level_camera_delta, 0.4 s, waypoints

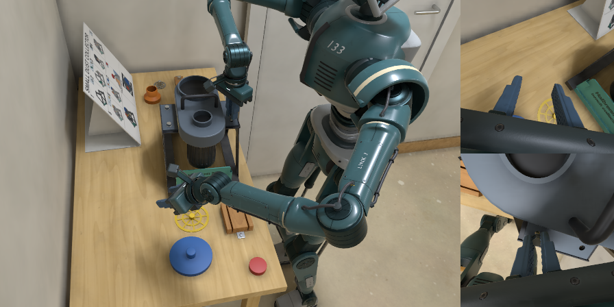R 61 849 996, 0 100 0, -68 0 73, 12. L -109 898 700, -61 69 39, 53 0 85, 45. Base. Camera 1084, 5 72 70, 100 -6 0

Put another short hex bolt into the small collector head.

R499510500500500500488 L500500500 B500500500
